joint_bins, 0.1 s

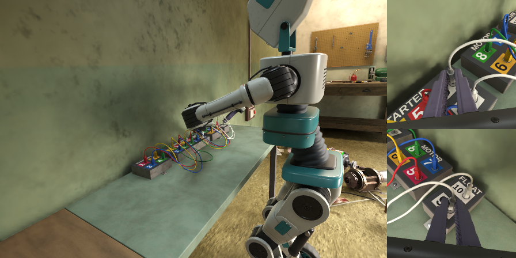R joints 79 77 -103 78 -35 36 -74, 560 -427 79, 58 48 -66, 64 -77 0, 13. L joints 68 14 -92 83 -154 38 56, 609 -114 80, 63 -53 -57, -64 -77 0, 13. Torso joints 330. Base. Camera -111 942 450, 55 -79 -27, -83 -56 -7

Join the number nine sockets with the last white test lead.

128 126 124 126 131 126 125 1 126 127 127 125 128 127 127 1 129 128 128 128
